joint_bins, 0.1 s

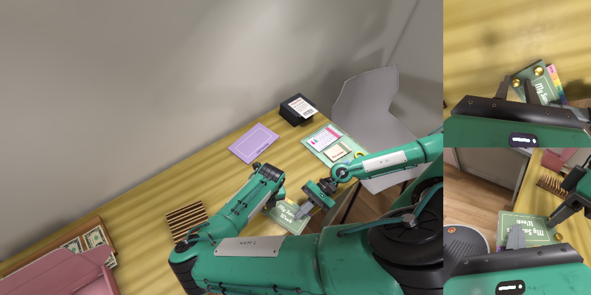R joints 12 26 -66 90 -95 30 -105, 337 63 29, 0 87 -49, 87 24 43, 0. L joints 45 34 -92 97 47 -69 -133, 433 133 31, 0 -1 -100, -43 -90 1, 33. Torso joints 845. Base. Camera 134 478 983, 52 -31 -80, -59 -81 -6

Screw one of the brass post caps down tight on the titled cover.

128 128 128 128 128 128 128 0 121 128 137 128 124 124 165 75 128 128 128 128
